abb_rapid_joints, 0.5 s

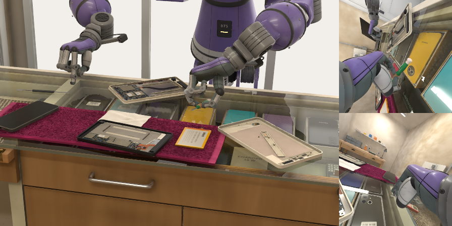R joints 125 64 -119 104 5 -48 112, 649 -342 35, 57 -2 -82, 78 -31 55, 0, tips 21 44 80, 18 46 124, 6 43 74, -10 40 66. L joints 115 17 -100 46 136 -47 -104, 703 11 12, 53 -15 -84, 23 97 -3, 1, tips 18 -34 107, 19 -56 109, 6 -44 65, -10 -42 57. Torso joints 421. Camera 1964 187 538, -90 -18 -39, -20 98 2
T_ROB_R: MoveAbsJ [125.2,64.4,-119.0,103.5,4.8,-47.6,111.9], vmax, fine, tool0;
T_ROB_R: g_MoveTo 0.0;
T_ROB_R: Set_thumb [21.1,44.1,80.3];
T_ROB_R: Set_index [17.7,46.2,124.0];
T_ROB_R: Set_middle [6.2,43.4,74.4];
T_ROB_R: Set_ring [-10.0,40.1,66.3];
T_ROB_L: MoveAbsJ [115.3,16.6,-99.7,46.4,136.4,-46.9,-103.7], vmax, fine, tool0;
T_ROB_L: g_MoveTo 1.1;
T_ROB_L: Set_thumb [17.9,-33.9,106.5];
T_ROB_L: Set_index [19.0,-55.9,108.6];
T_ROB_L: Set_middle [6.2,-44.2,64.8];
T_ROB_L: Set_ring [-9.8,-41.9,57.3];
Set_torso [420.8];

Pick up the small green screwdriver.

T_ROB_R: Set_thumb [21.4,43.8,80.9];
T_ROB_R: Set_index [17.5,47.3,124.8];
T_ROB_R: Set_middle [6.1,43.3,74.9];
T_ROB_R: Set_ring [-10.1,40.2,66.5];
T_ROB_L: MoveAbsJ [113.9,16.2,-99.2,45.5,136.0,-46.6,-104.7], vmax, fine, tool0;
T_ROB_L: g_MoveTo 1.3;
T_ROB_L: Set_thumb [17.9,-32.7,106.7];
T_ROB_L: Set_index [19.0,-57.0,108.7];
T_ROB_L: Set_middle [6.1,-44.1,64.9];
T_ROB_L: Set_ring [-9.8,-42.1,56.6];
